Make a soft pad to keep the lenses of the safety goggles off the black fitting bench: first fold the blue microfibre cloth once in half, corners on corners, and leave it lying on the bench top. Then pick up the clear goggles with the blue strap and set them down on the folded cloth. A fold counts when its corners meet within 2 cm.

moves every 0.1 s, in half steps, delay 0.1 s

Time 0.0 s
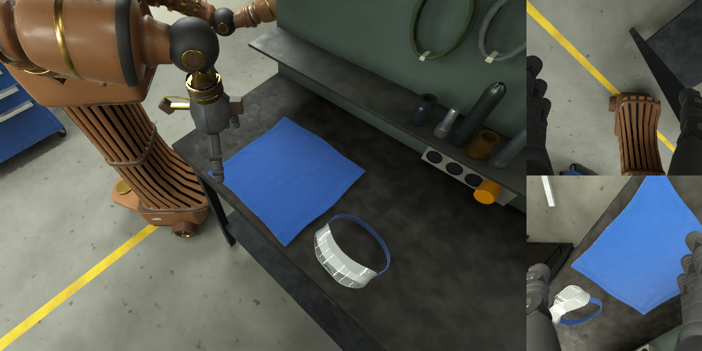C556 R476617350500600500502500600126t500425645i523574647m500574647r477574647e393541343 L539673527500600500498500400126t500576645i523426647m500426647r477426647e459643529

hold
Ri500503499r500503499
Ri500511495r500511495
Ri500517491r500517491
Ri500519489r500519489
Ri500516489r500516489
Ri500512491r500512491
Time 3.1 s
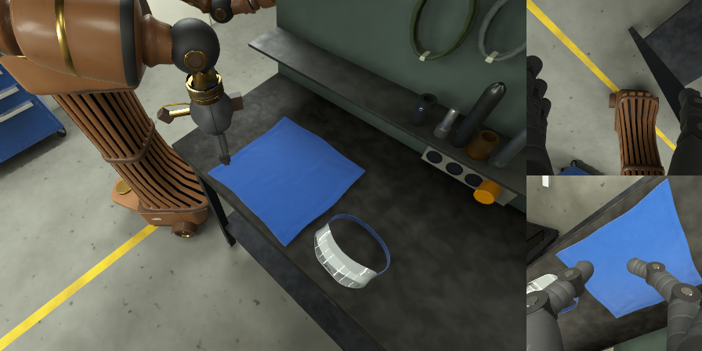C556 R476618350500600500475500597020t500474644i523601630m500512643r477601630e396533338 L539657527500600500498500400126t500576645i523426647m500426647r477426647e459627529

Rt500500501i500502498m500512504r500502498e508478493 L499462502e500464500
Re508480493 L499466502e500468500
Rt500497502e507484494 L500470500e500472500
Ri500503497r500503497e504486495 L498476499e500476500
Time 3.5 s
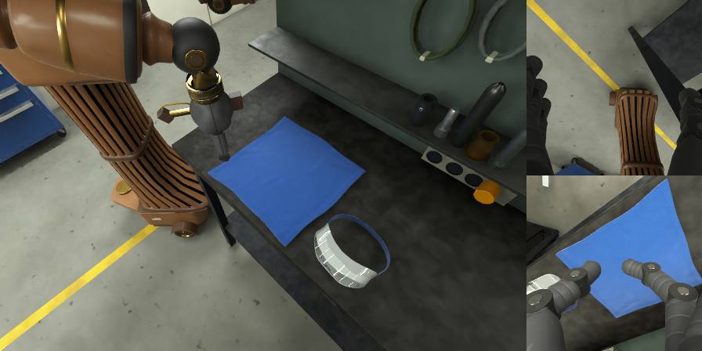C556 R476618350500600500475500597026t500476644i523600631m500520646r477600631e398528336 L539650527500600500498500400126t500576645i523426647m500426647r477426647e459620529

R500498500i500503497r500503497 L498482499e500482500
R500496500i500504496r500504496 L500490500
Ri500503497 L500496500
Ri500503498
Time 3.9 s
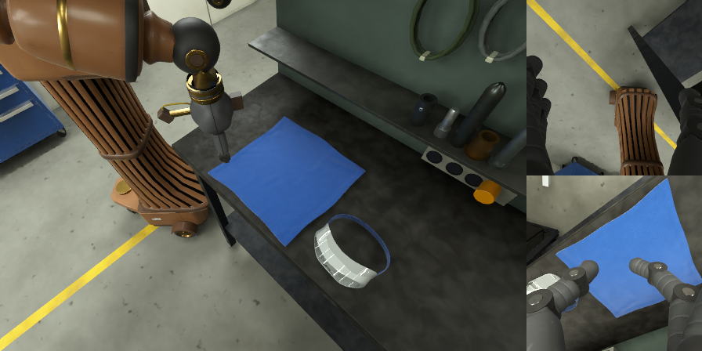C556 R477617350500600500475500597030t500475645i523600632m500523647r477600632e399527336 L540647527500600500498500400126t500576645i523426647m500426647r477426647e459617529

hold
R494498499 L496496500
R497498501 L497498503
L500500504
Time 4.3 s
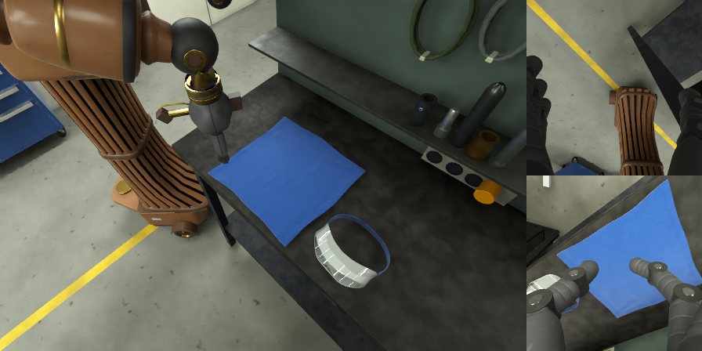C556 R476617350500600500475500597030t500475645i523602630m500523647r477600632e398527336 L539646526500600500497500400126t500576645i523426647m500426647r477426647e459617529

R506498501
R504496495499500497500
R501494487 L498496499
R499494478500498496500 L498494495
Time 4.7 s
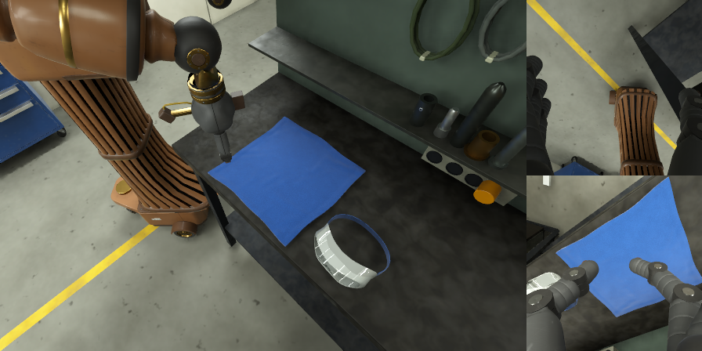C556 R477617350501600500474500597030t500475645i523602629m500523647r477600632e398527336 L539647528500600500498500400126t500576645i523426647m500426647r477426647e459617529

R505492469499498493500
R510490467497498492500
R512490464497498492500
R512488459498498490500
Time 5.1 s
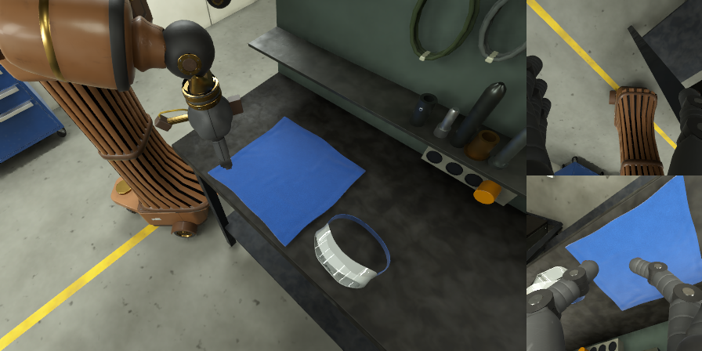C556 R479615342506600499473503596030t500475645i523602629m500523647r477600632e393533332 L539646527500600500498500400126t500576645i523426647m500426647r477426647e459617529

R510490454496498489500
R510492448496498489500
R510494443496498489500
R511498441494498489500 L500500500
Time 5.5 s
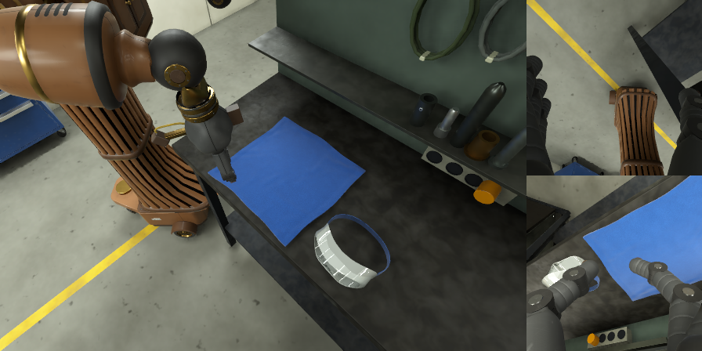C556 R482613331514599497472507596030t500475645i523602629m500523647r477600632e388543327 L539646527500600500498500400126t500576645i523426647m500426647r477426647e459617529

R509502441494498489500
R506506442495500491500
R504510443497500492500
R505516445497500492500
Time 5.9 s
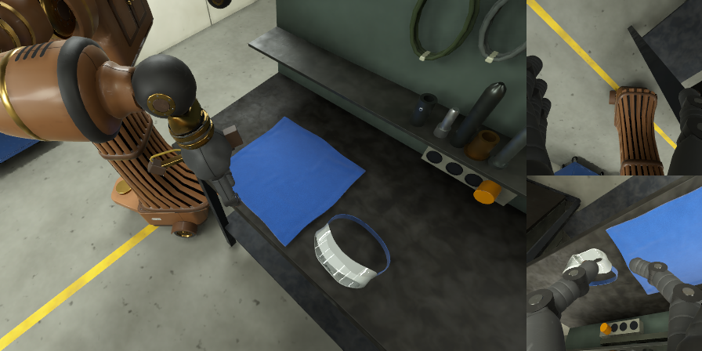C556 R484614318522597494472512595030t500475645i523602629m500523647r477600632e385558324 L540646527500600500498500400126t500576645i523426647m500426647r477426647e459617529

R506524448496502494500e498588495
R506528452495502496500e503584497 L500500500
R508534462497500497500
R511540470
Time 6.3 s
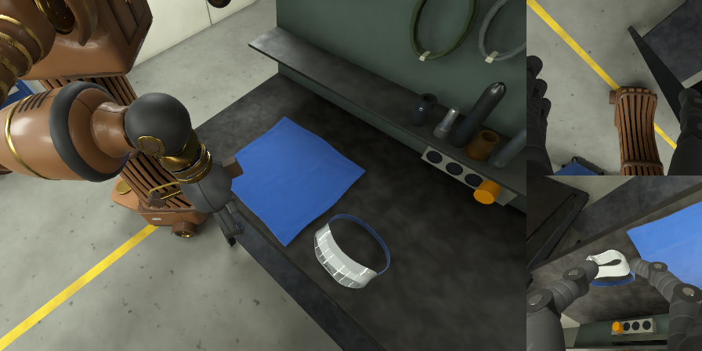C556 R485620307526596492473515595030t500475645i523602629m500523647r477600632e386577323 L539647527500600500498500400126t500576645i523426647m500426647r477426647e459617529

R515544476500500500500 L500496500
R516548483
R517548492502498501500
R519548502503496503500
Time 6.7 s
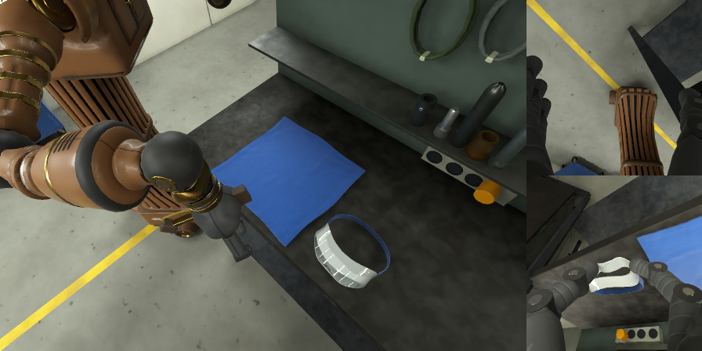C556 R489630302526596494472514595030t500475645i523602629m500523647r477600632e393594327 L539646527500600500498500400126t500576645i523426647m500426647r477426647e459617529

R524548511502496505500
R527548519502496505500
R529544524504494506500
R527540528504494506500 L500500500
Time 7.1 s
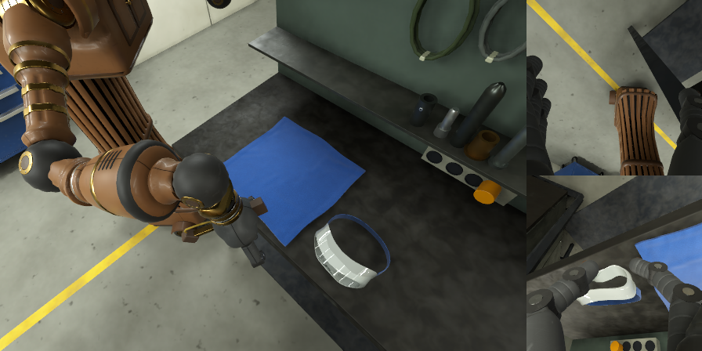C556 R494641305523597497468510594030t500475645i523602629m500523647r477600632e404607334 L539646527500600500498500400126t500576645i523426647m500426647r477426647e459617529

R527536532504494506500
R526532534504492506500 L500498500
R526528536504492506500
R525524537502492505500
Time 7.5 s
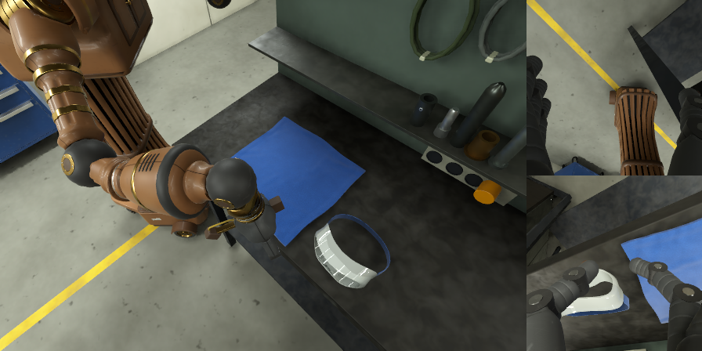C556 R501649312518598502462505592030t500475645i523602629m500523647r477600632e414614342 L540646527500600500498500400126t500576645i523426647m500426647r477426647e459617529

R523518537502492505500
R521514531503494503500
R516512527503496503500
R514508522501496503500
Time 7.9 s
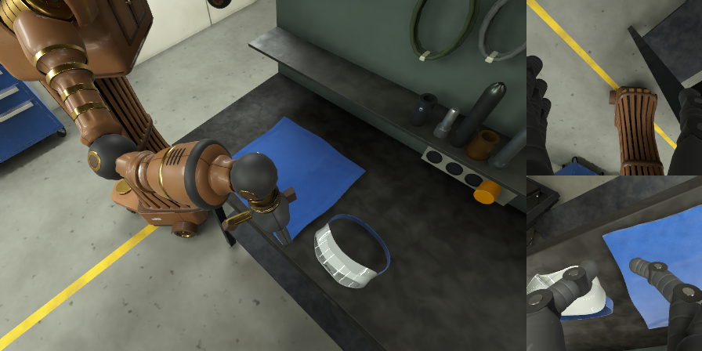C556 R505653320514599505457501590030t500475645i523602629m500523647r477600632e420617348 L540646527500600500498500400126t500576645i523426647m500426647r477426647e459617529

R511506516501496503500
R506502511
hold
hold
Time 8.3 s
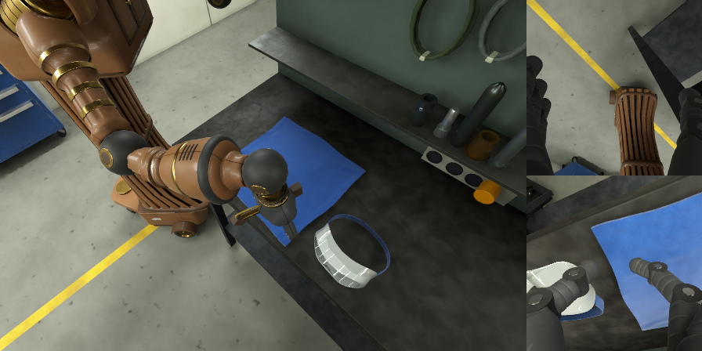C556 R508655323512599506455500589030t500475645i523602629m500523647r477600632e423617350 L540646527500600500498500400126t500576645i523426647m500426647r477426647e459617529

hold
hold
R499516502
R499532502
R497540501
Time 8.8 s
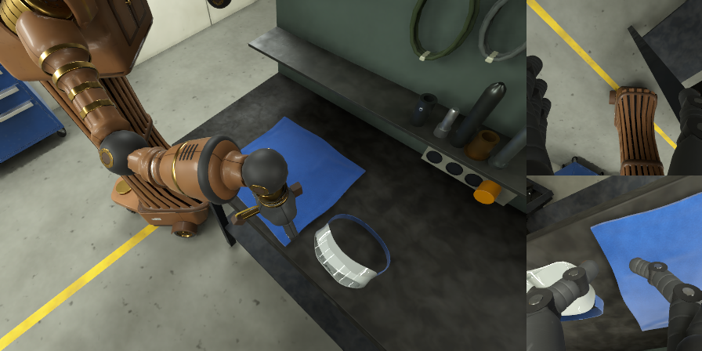C556 R507657323512599506455500589030t500475645i523602629m500523647r477600632e422619350 L540646527500600500498500400126t500576645i523426647m500426647r477426647e459617529

R497540501
R499542502500498500500
R499540502
R500530500
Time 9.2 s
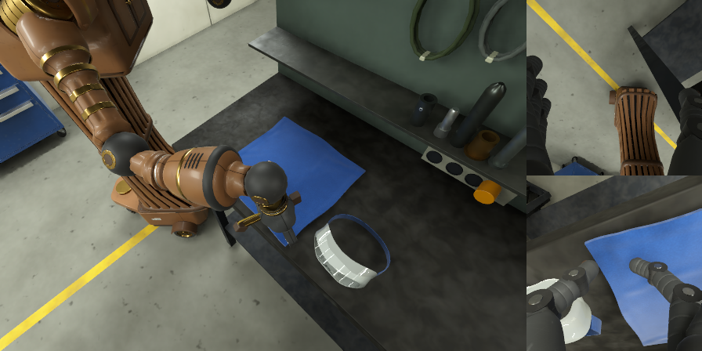C556 R507667323512599507454500589030t500475645i523602629m500523647r477600632e422621352 L539646527500600500498500400126t500576645i523426647m500426647r477426647e459617529

R498520499
R498510499
hold
hold
